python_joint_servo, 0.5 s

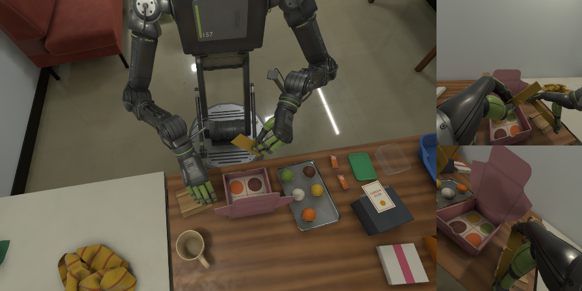R joints 31 23 -33 105 27 -73 26, 529 -86 92, 7 17 -98, 95 28 12, 96, tips 15 -21 118, 21 115 120, 4 113 121, -12 114 117, -28 105 102. L joints 15 31 -22 131 26 -56 64, 471 76 213, 31 -71 -63, -94 -15 -30, 0, tips 15 -42 124, 24 -54 125, 6 -53 125, -10 -43 56, -22 -42 51. Torso joints 420. Base. Camera 795 -14 876, -45 -3 -89, 5 100 -6
right.servo_j([0.543, 0.393, -0.582, 1.832, 0.477, -1.282, 0.458])
right.gripper.move(0.096)
right.move_thumb(0.015, -0.021, 0.118)
right.move_index(0.021, 0.115, 0.120)
right.move_middle(0.004, 0.113, 0.121)
right.move_ring(-0.012, 0.114, 0.117)
right.move_little(-0.028, 0.105, 0.102)
left.servo_j([0.255, 0.536, -0.381, 2.280, 0.455, -0.971, 1.109])
left.gripper.move(0.000)
left.move_thumb(0.015, -0.042, 0.124)
left.move_index(0.024, -0.054, 0.125)
left.move_middle(0.006, -0.053, 0.125)
left.move_ring(-0.010, -0.043, 0.056)
left.move_little(-0.022, -0.042, 0.051)
torso.move(0.420)
base.move(0.000, 0.000, 0.000)

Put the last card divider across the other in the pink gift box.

right.servo_j([0.411, 0.366, -0.476, 1.971, 0.551, -1.105, 0.577])
right.move_thumb(0.014, -0.013, 0.121)
right.move_index(0.020, 0.102, 0.124)
right.move_middle(0.005, 0.109, 0.122)
right.move_ring(-0.012, 0.110, 0.118)
left.servo_j([0.248, 0.515, -0.395, 2.270, 0.415, -0.962, 1.105])
left.move_thumb(0.016, -0.056, 0.118)
left.move_index(0.022, -0.047, 0.122)
left.move_middle(0.006, -0.046, 0.120)
left.move_little(-0.021, -0.042, 0.051)
torso.move(0.421)
